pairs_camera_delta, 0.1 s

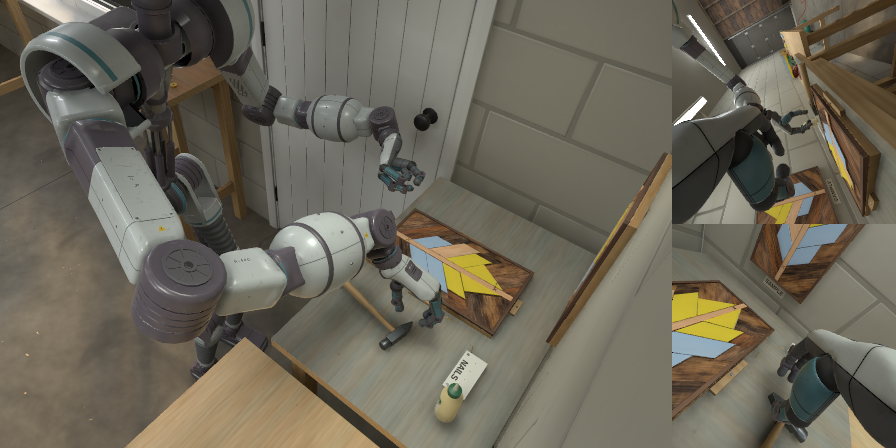R 179 203 1153, -2 73 68, 88 34 -34, 42, tips 21 26 153, 34 89 155, 9 89 155. L 220 -102 1346, 71 60 -37, 67 -41 62, 6, tips 24 -39 133, 26 -77 135, 9 -54 92. Base. Camera 1897, 3 -69 -73

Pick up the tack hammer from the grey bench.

R: position x=+0 y=-1 z=-2 rotation rx=-0.5 ry=-0.5 rz=-0.3 grip=+1 thumb thumb_x=+0 thumb_y=-1 thumb_z=+0 index index_x=+0 index_y=+0 index_z=+0 middle middle_x=+0 middle_y=+0 middle_z=+0 | L: position x=+0 y=+0 z=-1 thumb thumb_x=+0 thumb_y=+0 thumb_z=+0 index index_x=+0 index_y=+0 index_z=+0 middle middle_x=+0 middle_y=+0 middle_z=+0 | base forward=+0 left=+0 turn_left=+0.0
